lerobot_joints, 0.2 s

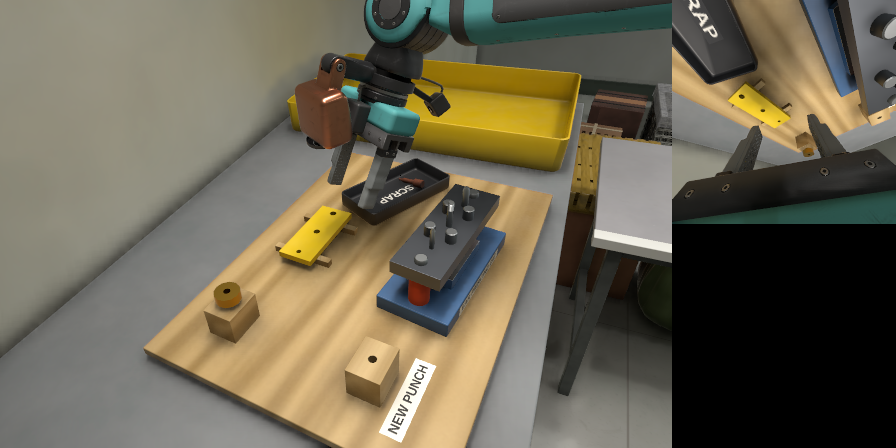R joints 0 12 90 24 70 -72, 811 83 124, 17 38 -91, -91 41 0, 64. Camera 511 548 480, 46 -65 -60, -84 -54 -6
{"j1.pos": 0.1, "j2.pos": 11.5, "j3.pos": 89.6, "j4.pos": 23.7, "j5.pos": 70.0, "j6.pos": -72.4, "grip.pos": 58}

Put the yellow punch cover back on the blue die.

{"j1.pos": 1.4, "j2.pos": 15.9, "j3.pos": 86.2, "j4.pos": 30.1, "j5.pos": 74.3, "j6.pos": -87.1, "grip.pos": 58}
